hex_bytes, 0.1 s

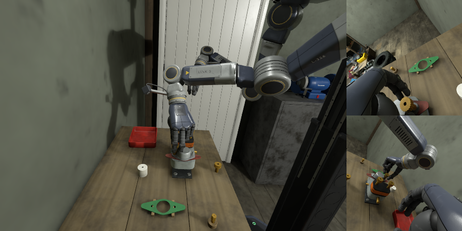R 109 208 781, -15 95 -27, -45 -31 -84, 29, tips 15 25 124, 24 69 125, 6 68 125, -10 41 66, -21 39 60. L 25 316 485, 0 100 0, -24 0 97, 28, tips 15 -25 124, 24 -69 125, 6 -68 125, -10 -41 62, -22 -41 54. Base. Camera 430, 2 39 92, 100 -6 0

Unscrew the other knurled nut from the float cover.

8067FA7FC800800800B298008008008008008008008008008008008008008008007F28018018007F4A7DB4980080080080080080080080080080180281080480880F800800800
